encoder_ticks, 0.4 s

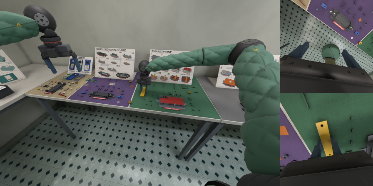R joints 106 40 -114 106 -82 73 -94, 763 -155 21, 0 0 -100, -41 -91 0, 30. L joints 111 57 -89 114 -73 102 -122, 670 286 278, 0 0 -100, 0 -100 0, 110. Torso joints 537. Base. Camera 148 -14 487, 78 -14 -62, -17 -98 0
3255,2502,749,3250,1116,2882,983,30,3308,2702,1031,3341,1221,3206,661,110,537,0,0,2048

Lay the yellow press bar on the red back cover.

3287,2536,766,3280,1135,2918,972,26,3308,2702,1032,3342,1221,3206,662,110,537,0,0,2048
